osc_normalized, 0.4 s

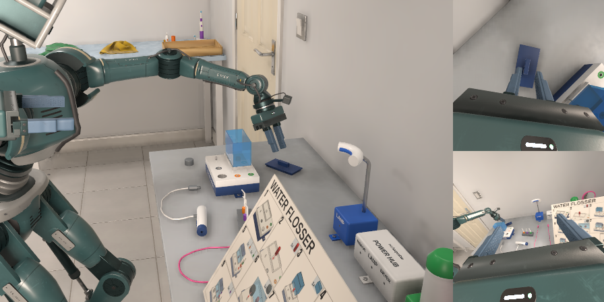R 322 -363 408, 83 54 -13, 54 -84 -4, 110. L 673 317 73, 37 -25 -89, -57 -82 0, 28. Base. Camera 750 -1146 696, -15 90 -40, 99 16 -1

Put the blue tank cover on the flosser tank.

[0.000, 0.000, 0.000, 0.000, 0.000, 0.000, -1.00, 0.069, -0.027, -0.190, 0.004, -0.010, 0.017, 0.50, 0.000, 0.000, 0.000]
